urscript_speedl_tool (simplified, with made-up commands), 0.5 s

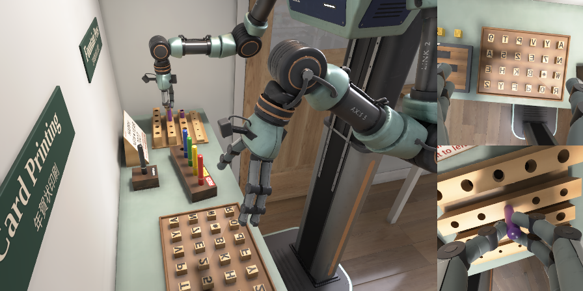R -200 507 1027, 2 100 10, 2 -10 100, 3, tips 0 -11 144, 12 10 145, -12 8 146. L 31 356 387, -36 93 -11, -29 0 96, 126, tips 0 75 145, 12 -74 147, -12 -74 147. Base. Camera 625, 0 56 83, 100 0 0

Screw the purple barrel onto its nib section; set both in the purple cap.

right: speedl(in_tool([0.007, 0.003, 0.000, 0.03, -0.19, 1.95]), a=5)
right: rq_move(255)
right: set_thumb([0.000, 0.000, 0.000])
right: set_index([0.000, 0.000, 0.000])
right: set_middle([0.000, -0.002, -0.002])
left: speedl(in_tool([0.000, 0.000, 0.000, 0.00, 0.00, 0.00]), a=5)
left: rq_move(0)
left: set_thumb([0.000, 0.000, 0.000])
left: set_index([0.000, 0.000, 0.000])
left: set_middle([0.000, 0.000, 0.000])
set_base([0.000, 0.000, 0.000])
